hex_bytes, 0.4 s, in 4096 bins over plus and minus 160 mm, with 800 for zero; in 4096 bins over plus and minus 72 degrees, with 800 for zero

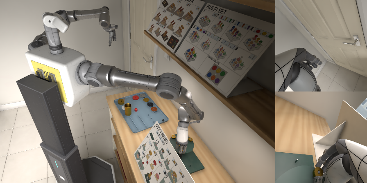R 276 965 724, 0 100 0, -25 0 -97, 17, tips 16 33 134, 25 67 135, 6 65 134, -11 44 68. L -205 596 1515, 0 100 0, -16 0 -99, 104, tips 9 10 133, 25 -112 135, 6 -113 135, -11 -113 131. Base. Camera 1083, 0 59 81, 100 -1 0

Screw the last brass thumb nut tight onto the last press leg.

800800800809809D22F9A8027FE7F37FD7F180280080080080080D7CD8018067FD800800800000800800800800800800800800800800800800800800800
